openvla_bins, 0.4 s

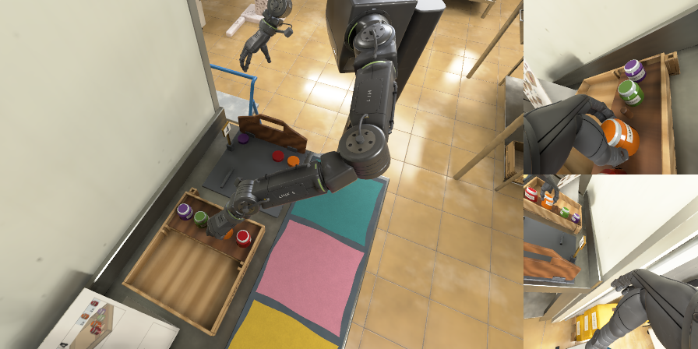R -17 -405 996, 3 52 85, -90 39 -20, 81, tips 13 -10 103, 18 89 104, 3 90 105, -11 90 102, -24 88 86. L -119 166 826, 5 50 86, 94 -32 13, 38, tips 12 -9 105, 21 -60 106, 5 -60 105, -8 -36 47, -18 -35 43. Base. Camera 857, -3 -52 -85

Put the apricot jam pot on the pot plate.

128 128 128 128 128 128 255 128 128 128 128 128 128 128 128 128 128 128 128 128 128 128 128 133 135 128 128 128 74 128 128 128 128 128 128 128 128 128 128 128 128 128 128 128 128 128 128
